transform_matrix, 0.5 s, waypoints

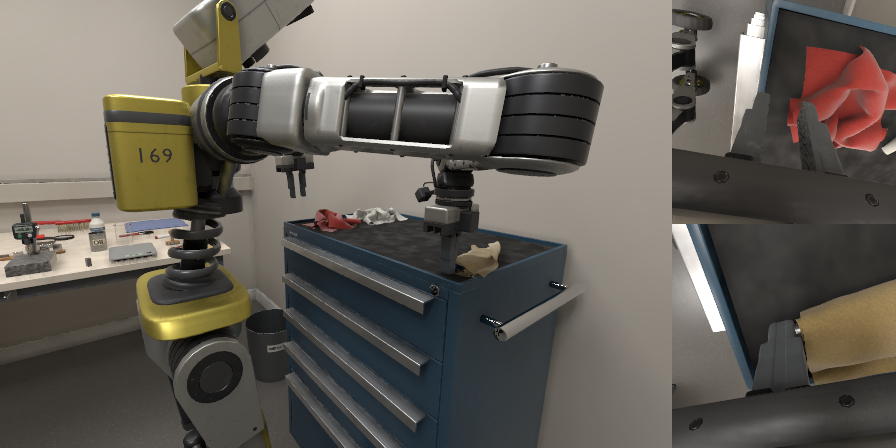R 392 -262 411, -1 0 -100, 100 9 -1, 0. L 352 283 506, 9 1 -100, 100 0 9, 25. Base. Camera -117 -626 614, 55 81 -20, 83 -56 0
right matrix: -0.086 0.996 -0.005 0.392 0.996 0.086 -0.002 -0.262 -0.001 -0.005 -1.000 0.411; gripper: 0.000
left matrix: -0.002 0.996 0.092 0.352 1.000 0.001 0.006 0.283 0.005 0.092 -0.996 0.506; gripper: 0.025
base: 0.000 0.000 0.000

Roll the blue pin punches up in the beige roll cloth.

right matrix: -0.086 0.996 -0.004 0.410 0.996 0.086 -0.002 -0.259 -0.001 -0.004 -1.000 0.412
left matrix: -0.002 0.996 0.092 0.352 1.000 0.002 0.006 0.283 0.005 0.092 -0.996 0.506
